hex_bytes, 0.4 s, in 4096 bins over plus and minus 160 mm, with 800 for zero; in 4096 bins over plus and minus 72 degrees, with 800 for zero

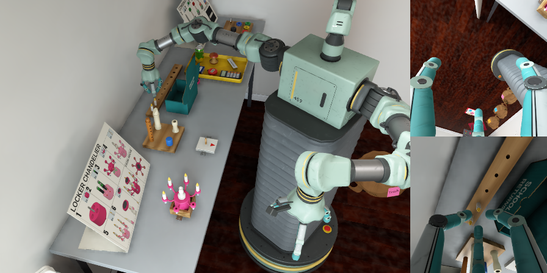R -293 1131 1399, 1 100 0, 96 -1 -27, 30, tips 0 -23 146, 20 12 147, -20 11 147. L 225 834 462, 0 100 0, -71 0 70, 142, tips 0 82 147, 71 -41 147, -71 -41 147. Base. Camera 1236, -2 72 69, 100 2 0

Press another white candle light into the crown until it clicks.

804805847800800800CB3800800800800800800800800800800800800800800800000800800800800800800800800800800800800
